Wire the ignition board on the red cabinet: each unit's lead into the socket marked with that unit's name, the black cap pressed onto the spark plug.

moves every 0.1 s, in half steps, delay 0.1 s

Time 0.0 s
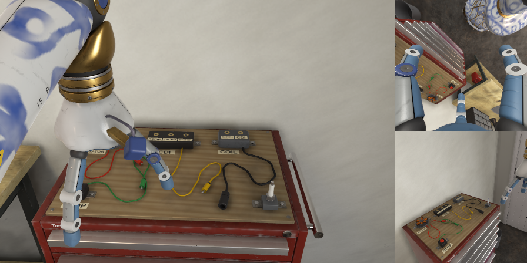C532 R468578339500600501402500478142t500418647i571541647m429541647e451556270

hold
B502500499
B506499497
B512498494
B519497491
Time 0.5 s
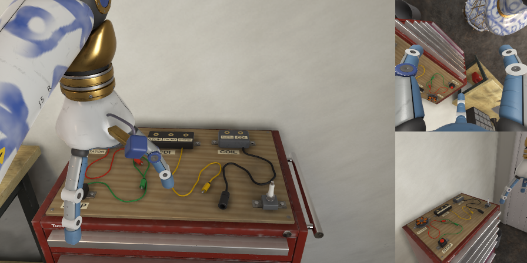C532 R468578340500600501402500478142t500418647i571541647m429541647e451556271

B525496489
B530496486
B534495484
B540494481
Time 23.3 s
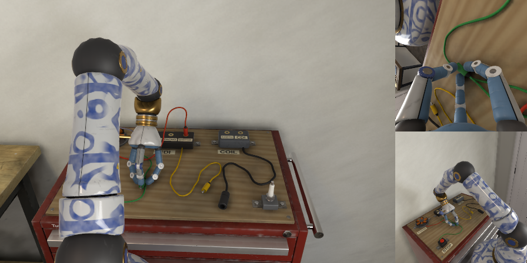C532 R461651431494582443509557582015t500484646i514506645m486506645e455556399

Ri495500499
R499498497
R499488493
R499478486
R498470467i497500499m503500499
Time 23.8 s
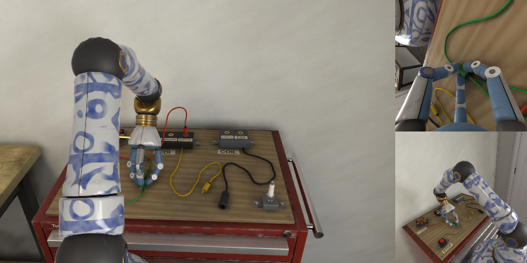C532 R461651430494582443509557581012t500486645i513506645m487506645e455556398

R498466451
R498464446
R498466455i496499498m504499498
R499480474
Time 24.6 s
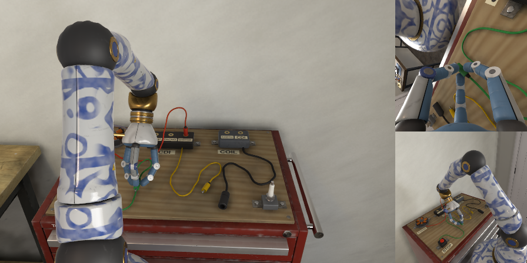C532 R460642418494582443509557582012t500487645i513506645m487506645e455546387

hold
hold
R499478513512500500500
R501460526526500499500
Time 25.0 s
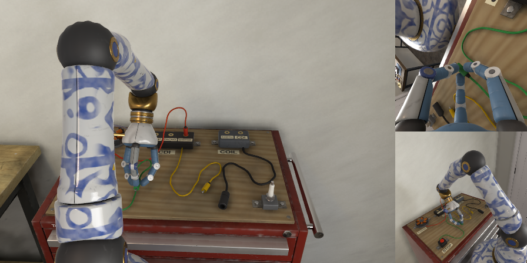C532 R460642418494582443509557581012t500487645i513506646m487506645e455546387

R501456535534498496500
R500466541536498497500
R497476546536498497500
R500482546536498497500
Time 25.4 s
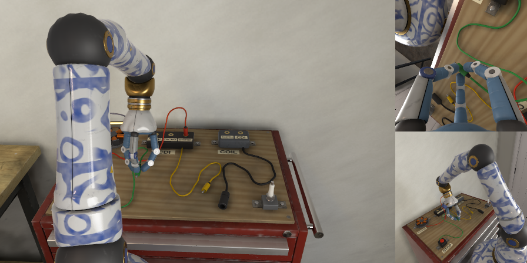C532 R460634426496592462509538592012t500487645i513506646m487506645e455541378

R501490544537498495500
R501494544539498496500
R499496543538498498500
R499496543538498498500
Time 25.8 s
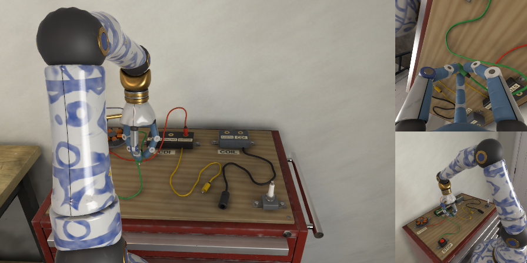C532 R460632436498599487508513599012t500487645i513506646m487506645e455537370

R500500546539498496500
R501504547539498496500
R501506547536498497500
R502508549536498497500
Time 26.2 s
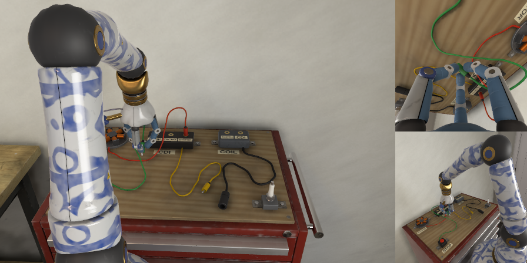C532 R460632446500599514507486599012t500487645i513506646m487506645e455535365

R503512552537498495500
R504516555536498497500
R505520553526498499500
R506522551
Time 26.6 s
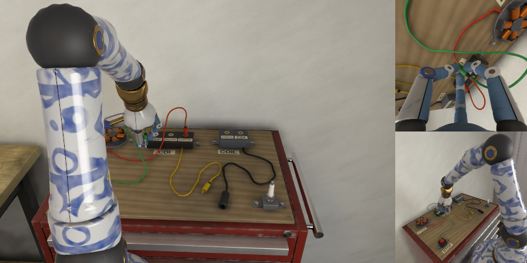C532 R461634458502592538505462592012t500487645i513506646m487506645e455535364

R506520542505500498500
R507516529
R504508514
hold
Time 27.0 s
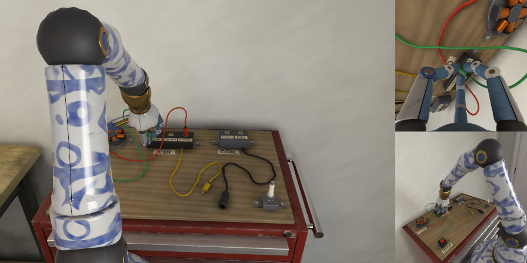C532 R462638467502590544504456590012t500487645i513506646m487506645e455538372

hold
hold
hold
R499518502i497500499m503500499
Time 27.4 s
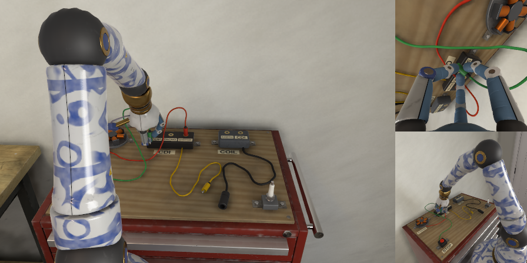C532 R462638468502590544504456590012t500487645i513506646m487506645e455538372

R497534505t500499500i498501499m502501499
R497532514t500499501m501501500
R499522518t500498501i499501500
R501510519
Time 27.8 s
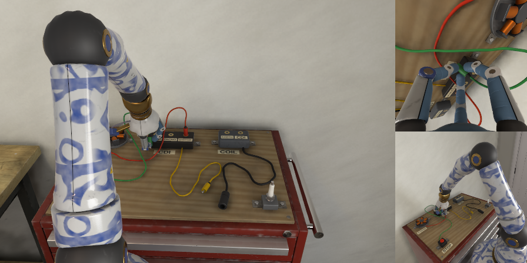C532 R461644469502590544504456590013t500486645i513506646m486507646e455540376

R501504514
R500498512i499501500m501501500
R502498513
R501500510i499501500m500501500
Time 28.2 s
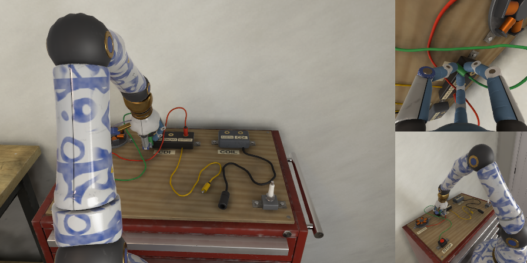C532 R462645472502590544504456590015t500483646i514507646m486507646e455541379

hold
R500500504
hold
hold
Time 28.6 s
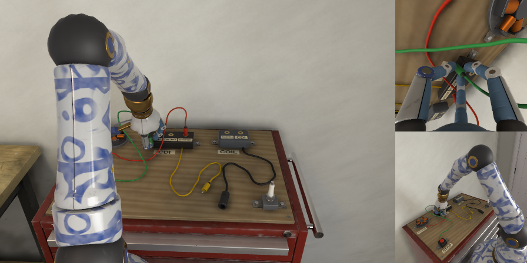C532 R462645473502590543504456590017t500481647i513507646m487507646e455542380

Rt500504499
hold
hold
hold
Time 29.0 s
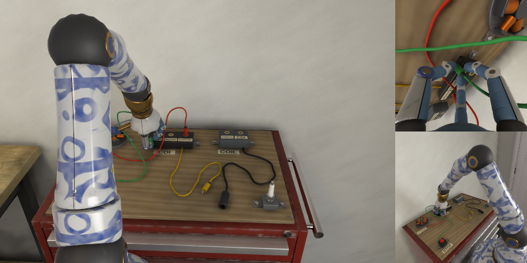C532 R462645473502590544504456590017t500480648i513507646m487508646e455542380

R501492498497500501500t500506498i498499499m502499499
R501482494492498502500t500509496i494497497m506497497
R501466498485498506500t500508497
R503456506478500506500i494496497m506497498
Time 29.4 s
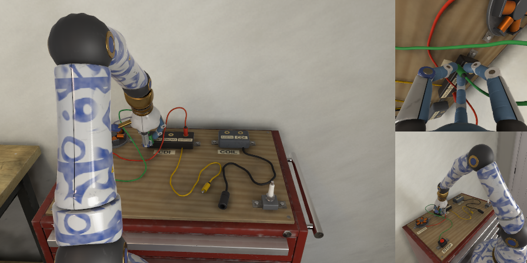C532 R462642472501592540504460592012t500485646i512507645m488507645e455541379

R508458527471500507500t500505498i494496497m507496497e501526539
R511468545467498509500t500507497i493496496m508495496e505544569
R512482552472498509500t500508496i491496495m509495495e511556579
R513496546478500506500t500509496i490495495m510494495
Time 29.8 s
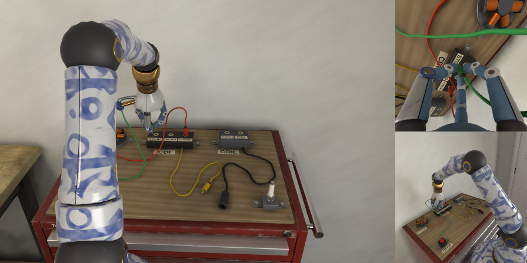C532 R463635478495598520505480598010t500486646i511506645m489507645e456546387

R508506534484500505500t500509496i490495495m511493494
R506510526489500503500t500510495i489494494m512493493
R503508515495500502500t500511495i487493493m513492493
Rt500512494i486493492m514492492
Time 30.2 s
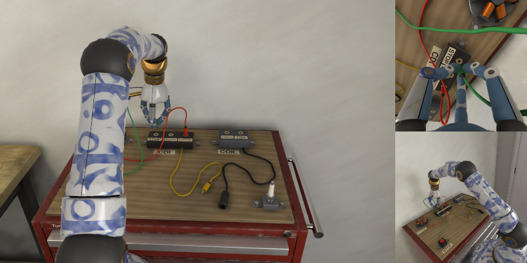C532 R465636484493599509506491599010t500486646i511506645m489507645e458557399

Ri486492492m515491491
Rt500513493i485492491m516490490
R501500498502500501500t500514493i484491490m517490489
R501506498515500502500
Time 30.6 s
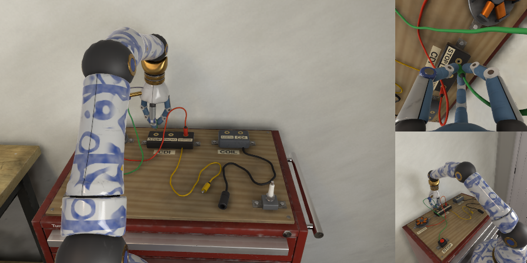C532 R465636485493599509506491599009t500486646i510505645m490507645e459558400

R500510496530502500500
R500510491532502500500
R500510491527502501500
R502512497516502500500
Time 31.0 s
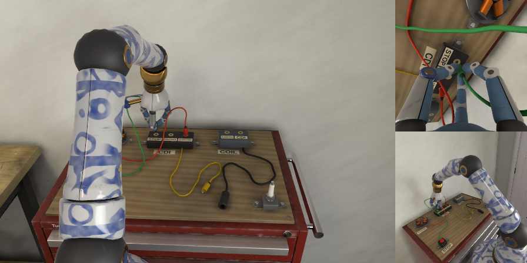C532 R465638484492596527507473596009t500487646i510505645m490507645e459551393

R501510498
R500510500
R500508500
R500508500
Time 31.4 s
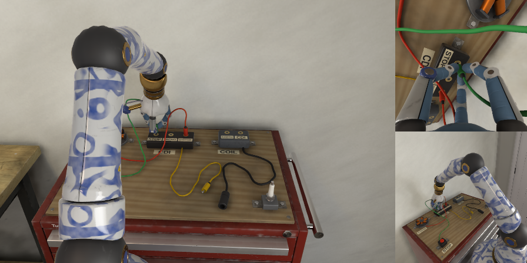C532 R465640484492594532507469595009t500487646i510505645m490507645e459549390

R500510500
R500512500
R500514500
hold
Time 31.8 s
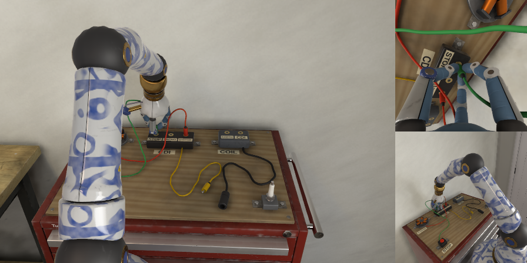C532 R465641484492594532507468595008t500487646i511505645m490507645e459549391

R502510501
hold
R502508501
hold
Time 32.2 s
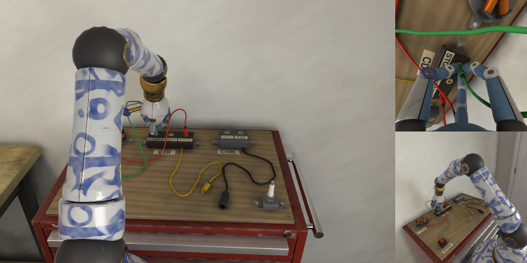C532 R465642484492594532507468595008t500487646i511505644m490507645e459549391

Rt500516492i481490488m518488488
R502512501t500517491i480489487m519487487
R501514503m520487486
R501516503
R501520503
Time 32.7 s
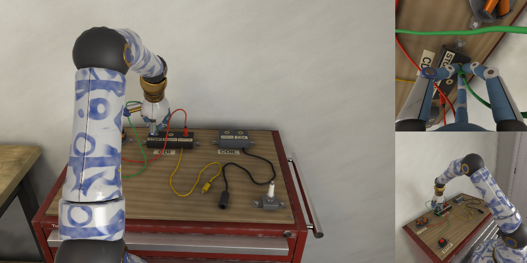C532 R465642484492594532507468595008t500487645i510505644m491508645e459549391

R501518503
R502518501
hold
hold
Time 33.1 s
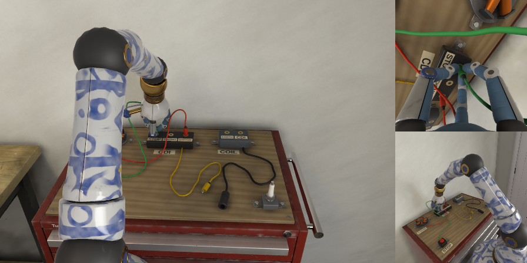C532 R465643484492594533507468594008t500488645i510506644m491509645e459550391

hold
R501510503
R501502503
R501498503
R500496500
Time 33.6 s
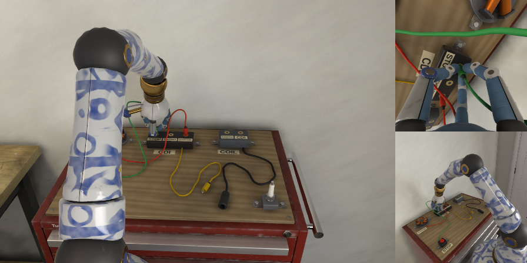C532 R465643484492594532508469595008t500488645i511505645m491508645e459550391

hold
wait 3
R502500501t500515492i481490488m518488488
Rt500505497i492496495m507494495
Rt500494500i504503500m495501500
